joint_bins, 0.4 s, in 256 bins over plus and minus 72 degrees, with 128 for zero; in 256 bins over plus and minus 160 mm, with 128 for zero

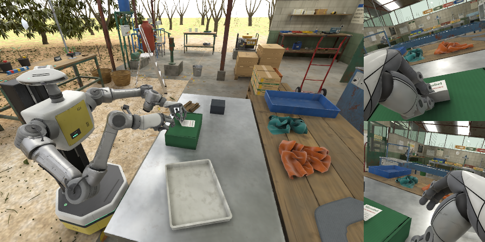R joints 60 29 -19 111 43 -79 53, 715 -46 210, 27 56 -79, 89 16 42, 56, tips 13 15 134, 26 87 136, 7 86 136, -11 44 71. L joints 64 59 -55 117 25 -74 97, 741 187 111, 48 -25 -84, -86 -31 -40, 0, tips 17 -42 134, 26 -54 136, 7 -62 133, -11 -47 60. Torso joints 481. Base. Camera 956 -680 679, -20 81 -55, 97 23 -1

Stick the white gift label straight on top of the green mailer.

128 128 128 128 128 128 128 138 128 128 128 128 128 128 128 128 128 128 128 128 139 127 125 119 154 126 108 28 127 132 128 128 122 127 128 125 129 128 129 130 127 128 128 128
